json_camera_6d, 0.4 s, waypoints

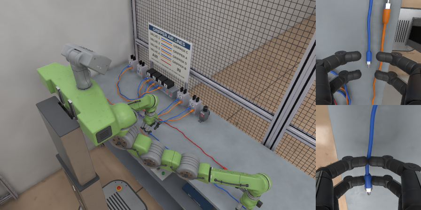R 430 516 1175, -1 73 68, 73 -46 50, 0, tips 19 -8 129, 18 7 130, -18 10 128, -18 -12 129. L -45 161 1540, -1 73 68, -73 46 -51, 22, tips 18 19 131, 18 -19 131, -18 -19 131, -18 19 131. Base. Camera 1217, 1 -73 -68
{"right": {"position": [0.430, 0.516, 1.175], "rotation": [-0.681, -0.505, 0.530, 0.732, -0.458, 0.504], "gripper": 0.000, "thumb": [0.019, -0.008, 0.129], "index": [0.018, 0.007, 0.130], "middle": [-0.018, 0.010, 0.128], "ring": [-0.018, -0.012, 0.129]}, "left": {"position": [-0.045, 0.161, 1.540], "rotation": [0.684, 0.499, -0.532, -0.729, 0.461, -0.505], "gripper": 0.022, "thumb": [0.018, 0.019, 0.131], "index": [0.018, -0.019, 0.131], "middle": [-0.018, -0.019, 0.131], "ring": [-0.018, 0.019, 0.131]}, "base": [0.000, 0.000, 0.000]}

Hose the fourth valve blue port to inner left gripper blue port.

{"right": {"position": [0.430, 0.516, 1.175], "rotation": [-0.681, -0.505, 0.531, 0.732, -0.458, 0.504], "gripper": 0.000, "thumb": [0.019, 0.012, 0.114], "index": [0.018, -0.023, 0.104], "middle": [-0.018, -0.018, 0.107], "ring": [-0.018, 0.018, 0.107]}, "left": {"position": [-0.040, 0.203, 1.568], "rotation": [0.698, 0.490, -0.522, -0.716, 0.471, -0.516], "gripper": 0.022, "thumb": [0.018, 0.019, 0.131], "index": [0.018, -0.019, 0.130], "middle": [-0.018, -0.020, 0.131], "ring": [-0.018, 0.019, 0.130]}, "base": [0.000, 0.000, 0.000]}
